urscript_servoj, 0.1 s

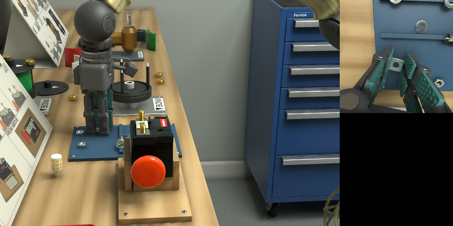R joints 142 20 13 101 -33 -48 -119, 759 -271 27, 0 0 -100, 63 77 0, 22. Torso joints 523. Camera 1191 810 525, -46 -81 -38, -87 49 0
servoj([2.4788, 0.3513, 0.2305, 1.7620, -0.5734, -0.8376, -2.0783])
rq_move(206)
set_torso([0.523])

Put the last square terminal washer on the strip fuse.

servoj([2.5176, 0.3311, 0.2317, 1.7527, -0.5321, -0.8751, -2.0481])
rq_move(255)
